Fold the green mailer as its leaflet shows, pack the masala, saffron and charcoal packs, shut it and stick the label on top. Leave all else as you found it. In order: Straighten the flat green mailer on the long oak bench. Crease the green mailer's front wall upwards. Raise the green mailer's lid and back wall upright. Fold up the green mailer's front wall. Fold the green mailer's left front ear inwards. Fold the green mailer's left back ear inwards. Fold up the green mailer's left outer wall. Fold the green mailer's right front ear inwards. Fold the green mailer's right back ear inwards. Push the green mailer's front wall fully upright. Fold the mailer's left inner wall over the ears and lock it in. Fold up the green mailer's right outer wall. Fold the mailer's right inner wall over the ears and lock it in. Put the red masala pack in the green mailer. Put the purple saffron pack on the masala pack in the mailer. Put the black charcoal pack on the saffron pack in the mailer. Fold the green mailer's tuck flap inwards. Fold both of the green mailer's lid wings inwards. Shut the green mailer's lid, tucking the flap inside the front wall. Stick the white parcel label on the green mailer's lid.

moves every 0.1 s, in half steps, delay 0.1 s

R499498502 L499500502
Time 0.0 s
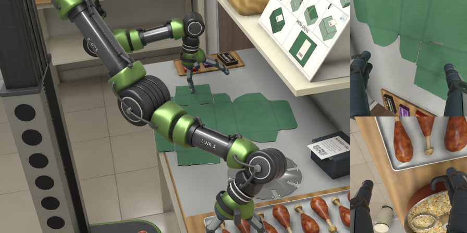C533 R509733456500600500600500505126t500425646i512574647m488574647e459661509 L509732660548588503412548496126t500575645i512426647m488426647e411680655

B496502502
B485506507
R493496503 B471511513
B458515518
R484488507 L484494507 B450518521
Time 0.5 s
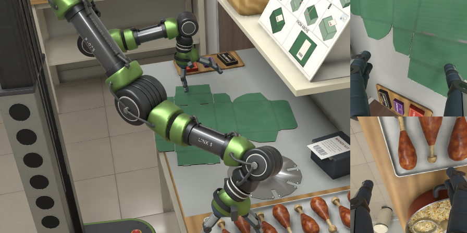C533 R504734464499600500600501508126t500425646i512574647m488574647e450661516 L497733667547588505412547493126t500575645i512426647m488426647e397680660

B447519522
B449518521
B456515519
B467511515
B481507509
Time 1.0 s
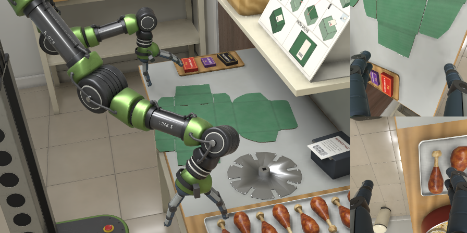C533 R485732481500600500599500516126t500425646i512574647m488574647e431660527 L463732683548588508414548486126t500575645i512426647m488426647e368680667

hold
hold
hold
hold
hold
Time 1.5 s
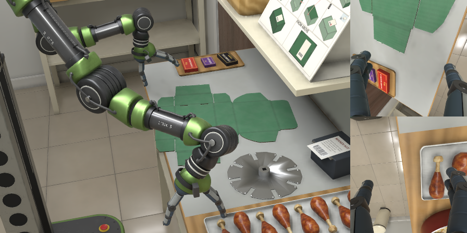C533 R486733481499600500599501516126t500425646i512574647m488574647e430660528 L463733683547588508413548486126t500575645i512426647m488426647e366680668

hold
hold
hold
hold
hold
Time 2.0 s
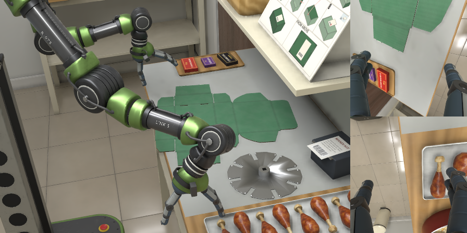C533 R485733481500600500599500516126t500425646i512574647m488574647e430661528 L462732684547588508413548486126t500575645i512426647m488426647e365680668

hold
hold
hold
E495498
E474493
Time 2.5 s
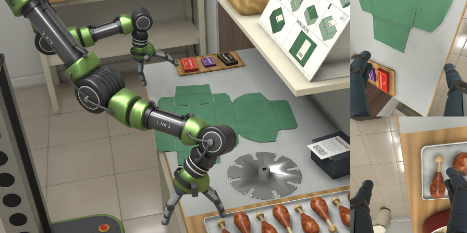C533 R485733481500600500599500516126t500425646i512574647m488574647e430661528 L462732683547588508413548486126t500575645i512426647m488426647e365680668

E443484
E416477
E406474
E417477
E446485
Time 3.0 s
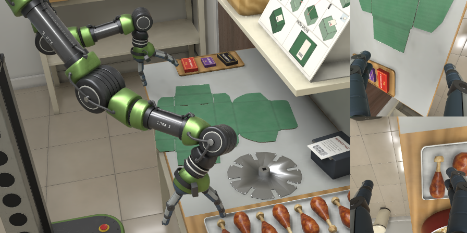C533 R485733481500600500599500516126t500425646i512574647m488574647e430661528 L462733683547588508413548486126t500575645i512426647m488426647e366680668

hold
hold
hold
hold
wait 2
R527494523496506485500 L507494497493488495500t500496500i500504500m500504500
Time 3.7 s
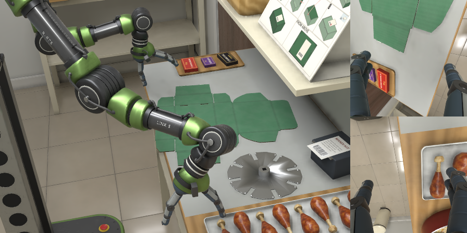C533 R485733481500600500599500516126t500425646i512574647m488574647e430661528 L462733683547588508413548486126t500575645i512426647m488426647e366680668

R556492544492512472500 L515490494485474491500t500488500i500512500m500512500
R575488563490518464500 L522488491480464489500t500488500i500512500m500512500
R580486570492524462500 L522486491478462488500t500489500i500511500m500511500
R577486575496528463500 L520486489477462490500t500489500i500511500m500511500
R574486579500532465500 L518486489475462492500t500489500i500511500m500511500
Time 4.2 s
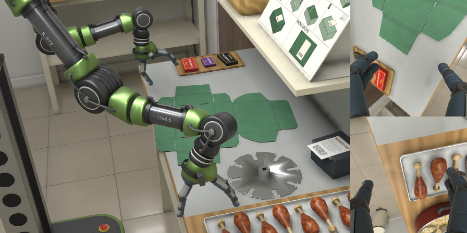C533 R498731491519598494598481506126t500425646i512574647m488574647e428664535 L466731682551586508422550464103t500561646i512440647m488440647e366680668

R571486587503534468500 L518486489475460494500t500489500i500511500m500511500
R568484590507536471500 L516486488475460494500t500489500i500511500m500511500
R562486593509538471500 L514486488474462496500t500489500i500511500m500511500
R556486594510538473500 L514486488472462497500t500489500i500511500m500511500
R547486597514538474500 L512486488472464497500t500489500i500512500m500512500
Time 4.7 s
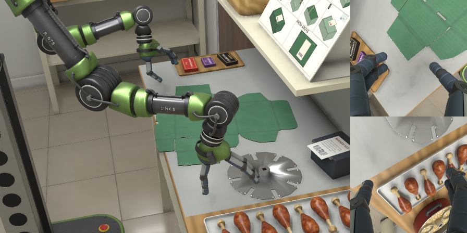C533 R514729509538592488589460480126t500425646i512574647m488574647e427667542 L470728679552585508438544434069t500544646i512457647m488457647e367680668

R541486598516538476500 L510486487472464499500t500488500i500512500m500512500
R534486601520538479500 L509486485471464501500t500497499i500503499m500503499
R528486602523538482500 L509484485469464501500t500486497i500510498m500510498
R522486603525536484500 L509486485469466503500t500497499i500502499m500502499
R515486604526536488500 L509486483469466505500t500487497i500510498m500510498
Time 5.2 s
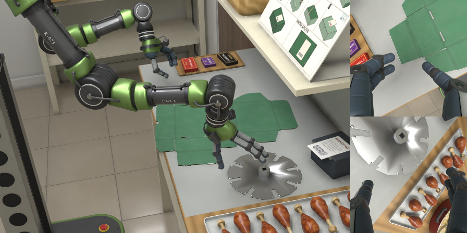C533 R523726530549586487572452451126t500425646i512574647m488574647e423670549 L473725676550587503459527413041t500529644i512471646m488471646e368680669

R509486605528536490500 L507486483468466507500t500502501i500500501m500500501
R503486606530536493500 L505486483468468507500t500494499i500505500m500505500
R497486607533534497500 L503488482466468507500t500505502i500498501m500498501
R490486608535532500500 L503488480466470509500i500498501m500498501
R484488609534532504500 L503488480466470511500
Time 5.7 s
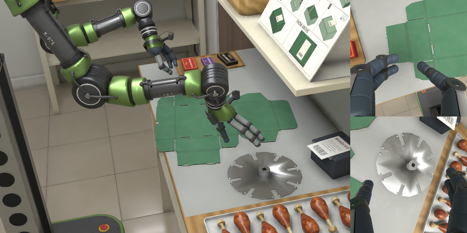C533 R525723550551586491555459427126t500425646i512574647m488574647e420672553 L474723672546589496479506402032t500524644i512475646m488475646e369680669

R480488608536532506500 L504486478466472511500
R474488607535530510500 L504486478464472510500
R470488607537528512500 L503488480466474511500
R466486606536526514500 L500490486474482508500
R461488605538524516500 L499494492
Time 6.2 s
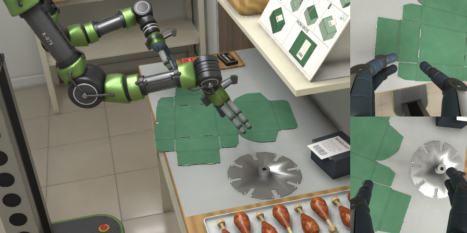C533 R520721576544590503535486407126t500425646i512574647m488574647e415674559 L475720667541589481503478403039t500529646i512472647m488472647e369680669

R457486604538522518500
R456488596536518518500
R467492568526512514500
R482494536
hold
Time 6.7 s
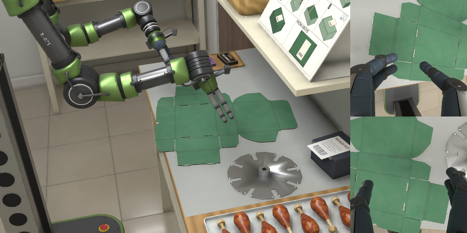C533 R512719596535592519522512403126t500425646i512574647m488574647e410676561 L475720666540589478505474404039t500529646i512472647m488472647e369680669

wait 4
R496498499 L496498499
hold
L496498499
hold
hold
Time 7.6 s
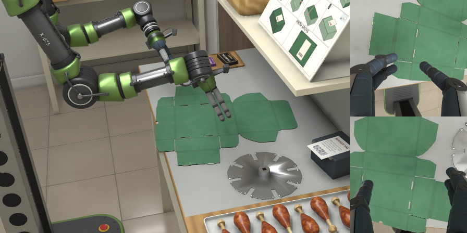C533 R512719596534592520522513403126t500425646i512574647m488574647e410676561 L475719666540589478505474404039t500529646i512472647m488472647e369680669

R496498499
R496496499e502510500 L498498500e504510501
Re502520500 Le504520501
Re506530501 Le506532501
Re508536501 Le506538501
R500498500e508538501 Le508540503
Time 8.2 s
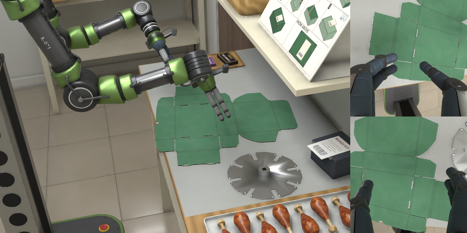C533 R511719596534592520522513403126t500425646i512574647m488574647e410678561 L475720666540589478505474404039t500529646i512472647m488472647e369683669

Re508536501 L498498500e508538503
Re508530501 Le508532503
R498500500
hold
hold
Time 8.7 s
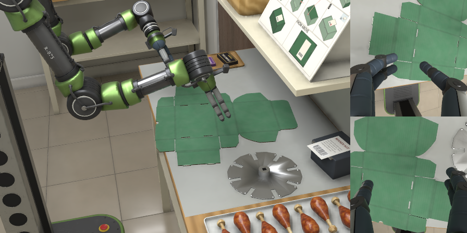C533 R512719596534592520522513403126t500425646i512574647m488574647e411686561 L475719666540589478505474404039t500529646i512472647m488472647e370690670

hold
R498544498 L498546498
R501590496 L498592498
R499626496500502500500 L496628497
R499628496 L496628497502500500500
R496592497 L496592497
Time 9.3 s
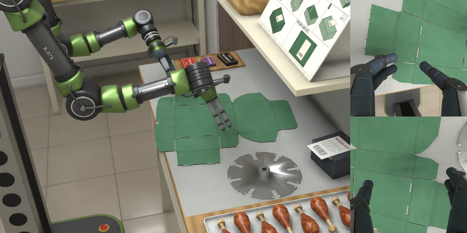C533 R512731596534592520521513403126t500425646i512574647m488574647e411686561 L475731666540589478505474404039t500529646i512472647m488472647e369691669

R496548497
L496514499
L496502499
hold
hold
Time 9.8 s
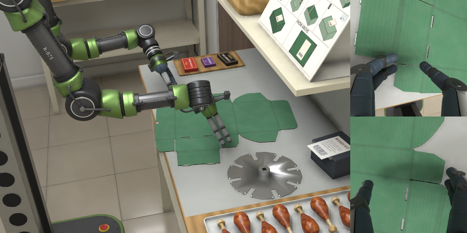C533 R512742596534592520521513403126t500425646i512574647m488574647e410686561 L475743666540589479505475403039t500529646i512472647m488472647e369691669

R500510500 L500510500
R500520500 L500520500
R498524500 L498526500
R498520500 L496520499
R497512504 L490514500
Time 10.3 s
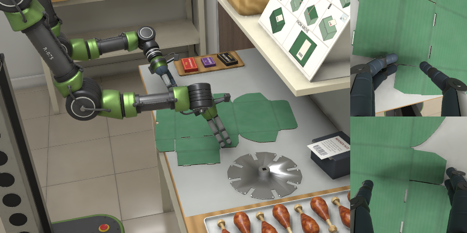C533 R512746596534592520521513403126t500425646i512574647m488574647e411686561 L475746666540589479505475403039t500529646i512472647m488472647e369691669

R496506510 L484506501
R495502515 L471504503
R495500519 L463502506
R494500527 L450502506
R493500533 L442502507m500496501
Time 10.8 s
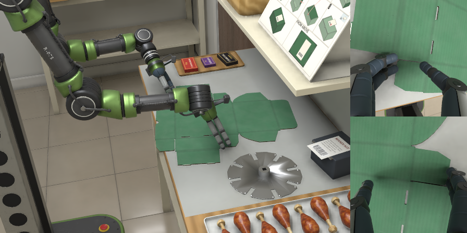C533 R512747598535592519521513403126t500425646i512574647m488576646e411686561 L471747666540589479505475403038t500529646i512472647m488474646e366691669

R492498537m500497501 L438502506
R492498539 L436502506
R492498535m500496502 L441502504m500495501
R493500531m500496502 L449502504
R494500525 L459502503m500495501
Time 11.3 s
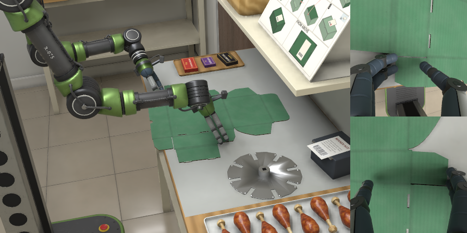C533 R510747606534592519521513403126t500425646i512574647m488576646e410686564 L459747668540589479505475403039t500529646i512472647m488473646e355690664

R495500517m500495502 L469502501
R496500510 Lm500495501
R497496506 L490500500
R498482502 L494486499
R498468502m500495502 L496470499
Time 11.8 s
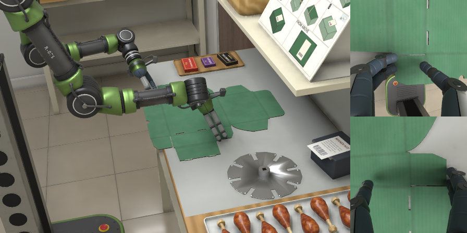C533 R510747609534592519521513403126t500425646i512574647m488575646e410686564 L454747668540589479505475403039t500529646i512472647m488472646e352690663

R498468500m500497501 L498470500m500499501
Rm500502499 L498480500m500502500
Lm500503500
Lm500503499
hold
